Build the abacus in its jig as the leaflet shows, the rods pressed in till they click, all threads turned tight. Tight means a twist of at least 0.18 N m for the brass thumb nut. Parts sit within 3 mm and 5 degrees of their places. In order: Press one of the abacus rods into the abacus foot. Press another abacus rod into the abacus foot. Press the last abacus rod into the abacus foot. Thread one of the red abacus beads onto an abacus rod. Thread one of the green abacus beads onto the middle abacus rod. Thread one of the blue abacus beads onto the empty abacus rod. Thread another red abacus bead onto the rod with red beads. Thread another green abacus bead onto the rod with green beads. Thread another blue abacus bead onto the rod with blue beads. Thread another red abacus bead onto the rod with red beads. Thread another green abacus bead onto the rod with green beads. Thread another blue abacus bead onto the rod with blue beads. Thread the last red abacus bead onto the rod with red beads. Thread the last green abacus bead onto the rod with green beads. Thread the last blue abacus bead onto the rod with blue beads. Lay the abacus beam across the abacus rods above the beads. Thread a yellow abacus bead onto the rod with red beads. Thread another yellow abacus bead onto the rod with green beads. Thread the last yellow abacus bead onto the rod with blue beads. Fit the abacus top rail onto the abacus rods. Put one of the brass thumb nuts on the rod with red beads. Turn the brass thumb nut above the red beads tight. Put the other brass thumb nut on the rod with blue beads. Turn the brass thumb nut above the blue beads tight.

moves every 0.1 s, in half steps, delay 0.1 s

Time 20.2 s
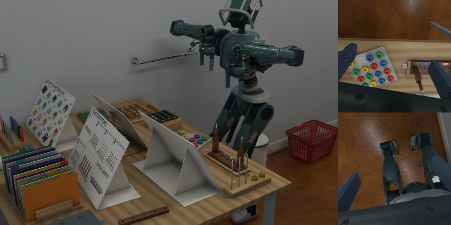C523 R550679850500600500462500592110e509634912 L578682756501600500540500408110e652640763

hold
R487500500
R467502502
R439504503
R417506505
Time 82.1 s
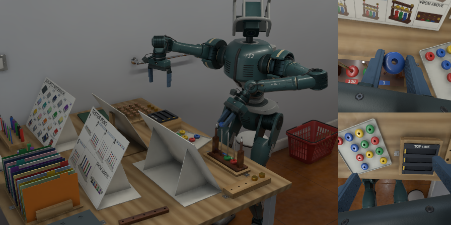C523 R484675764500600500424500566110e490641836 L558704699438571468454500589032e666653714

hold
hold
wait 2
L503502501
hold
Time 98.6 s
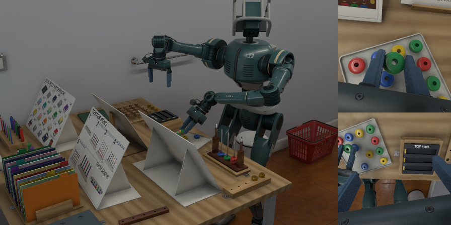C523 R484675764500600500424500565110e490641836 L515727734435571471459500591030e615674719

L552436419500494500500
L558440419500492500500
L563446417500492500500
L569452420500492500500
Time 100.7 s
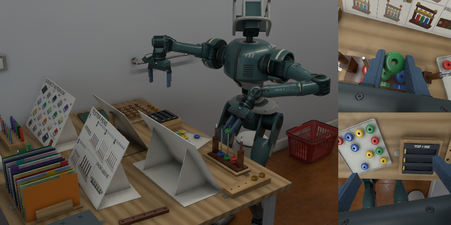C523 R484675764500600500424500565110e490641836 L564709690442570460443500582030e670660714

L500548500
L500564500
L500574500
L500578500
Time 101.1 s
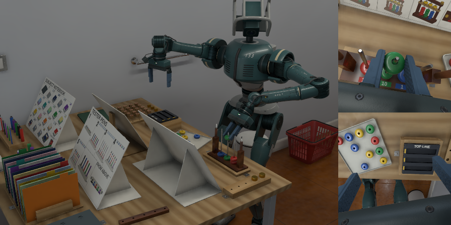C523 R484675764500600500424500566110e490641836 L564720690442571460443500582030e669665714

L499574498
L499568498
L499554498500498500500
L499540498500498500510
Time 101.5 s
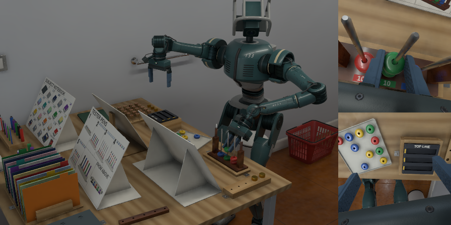C523 R484675764500600500424500565110e490641836 L564733690442571460443500582030e667670714

L499522498500500500505
hold
L500500500
hold
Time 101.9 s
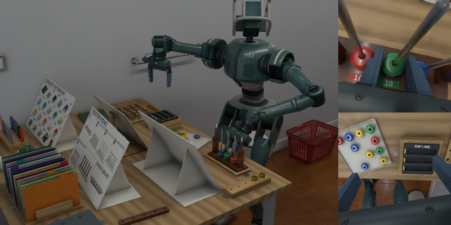C523 R484675764500600500424500565110e490641836 L564739690442571460443500582035e666673714

hold
hold
L517492511
L532482524
L538468546
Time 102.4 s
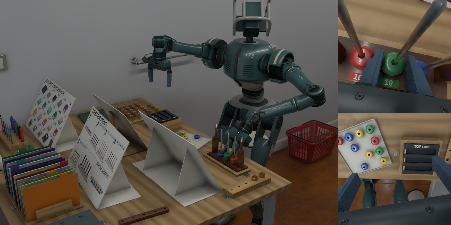C523 R484675764500600500424500565110e490641836 L566738691442571460443500582035e670672715

L530458564
L503456578
L475458584499500498505e468494488
L451466586e433500480
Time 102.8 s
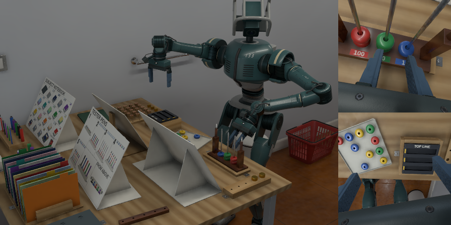C523 R484675764500600500424500565110e490641836 L569729705442570460443500582035e672670716

L438478580
L426490572
L417500564
L410510556
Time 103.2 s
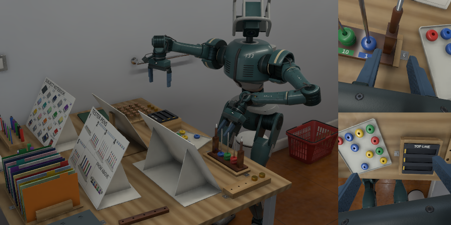C523 R484675764500600500424500565110e490641836 L556725721442571459443500582040e652673712

L408520553
L408528546
L408534540
L412538532
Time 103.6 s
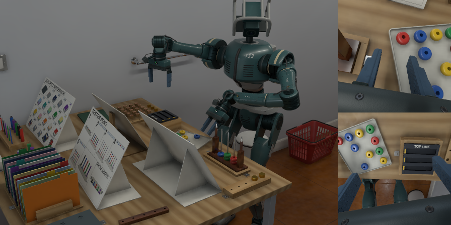C523 R484675764500600500424500565110e490641836 L539729730442571459443500582040e634677714

L416540526
L429536522
L449528517
L473516508
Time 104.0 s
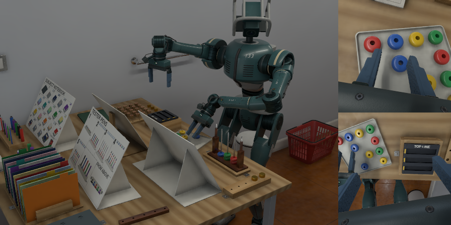C523 R484675764500600500424500566110e490641836 L522736736442571459443501582040e617683721

hold
hold
L502500499502500499500
L500500500
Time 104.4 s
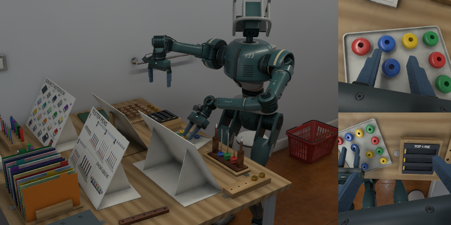C523 R484675764500600500424500565110e490641836 L519738737442571459443500582040e614684722

hold
L500502500
L500512500
L501522502
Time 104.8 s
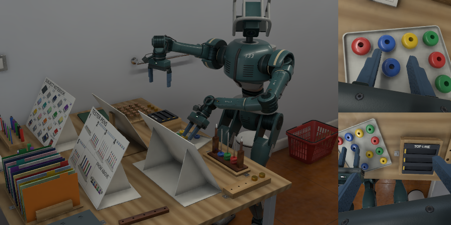C523 R484675764500600500424500565110e490641836 L519739737442571460443500582040e614684722

L501528502499500503500
L500526500
L500524500
L500520500
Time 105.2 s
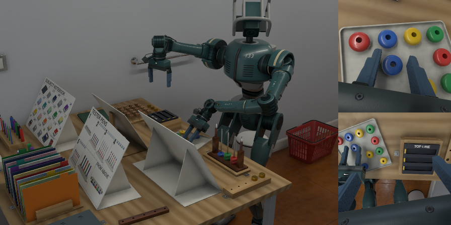C523 R484675764500600500424500565110e490641836 L519744737442570460443500582040e614687723

L500516500
hold
hold
L500498500500500500485
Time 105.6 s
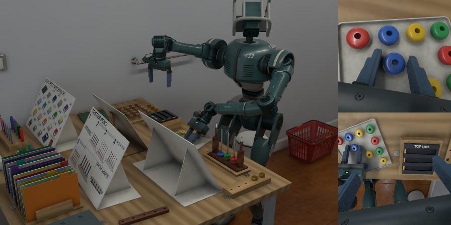C523 R484675764500600500424500566110e490641836 L519747737441570459443500582040e614689724

hold
L500500500
hold
hold
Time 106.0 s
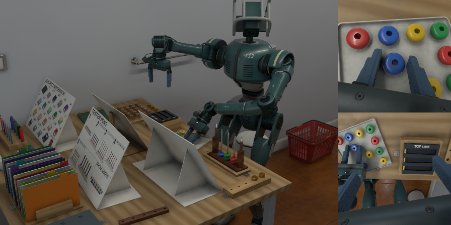C523 R484675764500600500424500565110e490641836 L519747737441570459443500582033e614689724

hold
hold
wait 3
L500476500
L501452497
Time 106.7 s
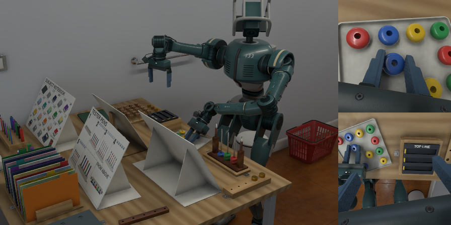C523 R484675764500600500424500565110e490641836 L519745737441570459443500582030e615688724

L508428480500502500500
L516418462
L524414442500504500500
L528418432
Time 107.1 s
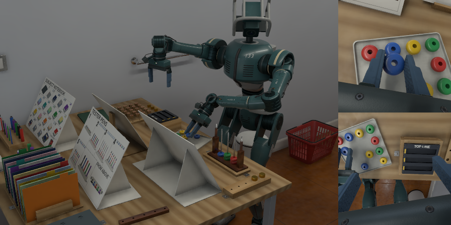C523 R484675764500600500424500565110e490641836 L521731732441570460444500583030e618681720

L531422427500504500500
L535426428500504500500
L544430427500504500500
L552436426500506500500
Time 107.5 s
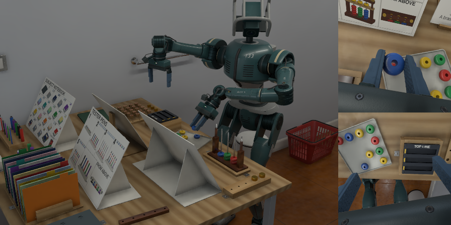C523 R484675764500600500424500565110e490641836 L528716717440570462446500584030e630671714

L565448432500506500500e587458487
L575458437500506500500e593464494
L587472451499506498500e603482501
L591484465499508498500e601490508
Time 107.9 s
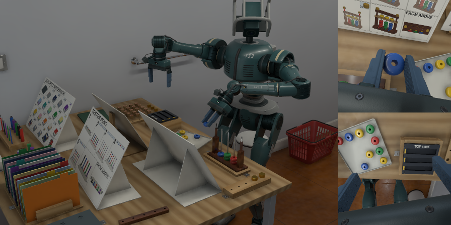C523 R484675764500600500424500565110e490641836 L542705703438570464450500586030e647663711

L582494481500506500500
L562498490500504500500
L535500496
hold
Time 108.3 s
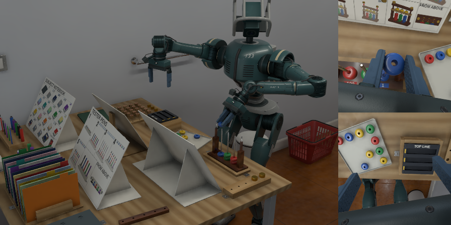C523 R484675764500600500424500565110e490641836 L557704699437570467453500588030e666661713

hold
hold
L496512499
L493524498
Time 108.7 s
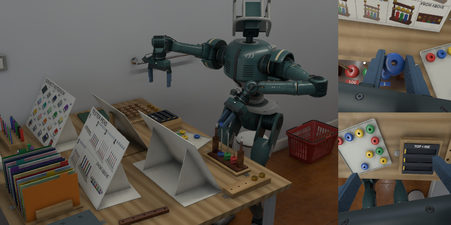C523 R484675764500600500424500565110e490641836 L557704699437571467453500588030e667661713

L495530498
L499528498
L500526500
L500534500
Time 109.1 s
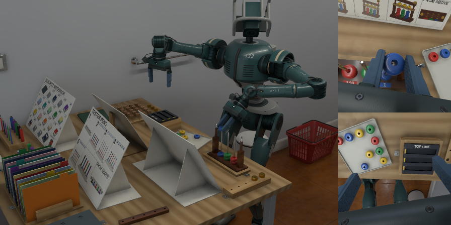C523 R484675764500600500424500565110e490641836 L557710699437571467453500588030e666664713

L499548498
L499564498
L498574501
L498578501
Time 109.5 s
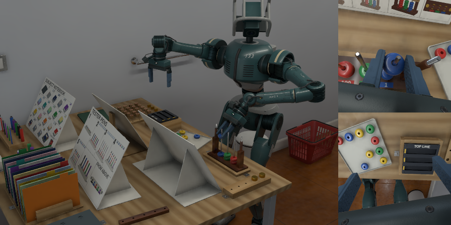C523 R484675764500600500424500565110e490641836 L557723699437571467453500589030e665669713

L499570498
L499562498
L497552499
L499542498500500500510
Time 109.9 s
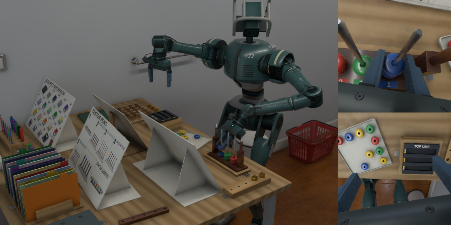C523 R484675764500600500424500565110e490641836 L557736699437571467454500589030e663675714

L499524498500500500505
hold
hold
hold
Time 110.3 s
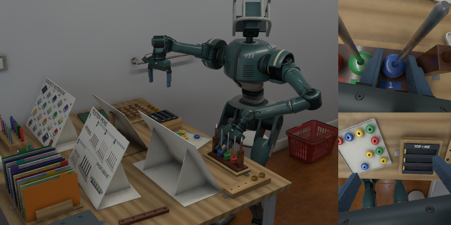C523 R484675764500600500424500566110e490641836 L557739699437571467454500589035e663677714

hold
L519490510
L537478525
L541464549
L526456571500502500500
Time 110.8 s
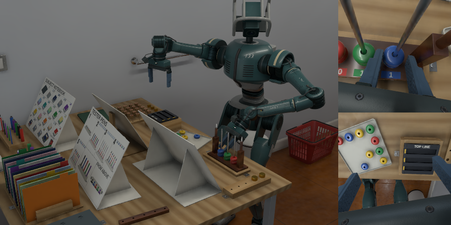C523 R484675764500600500424500565110e490641836 L563735704437571467454500589035e669675715

L495454585500504500500
L460458589500506500500
L428476577502506499500
L407494560502506499500
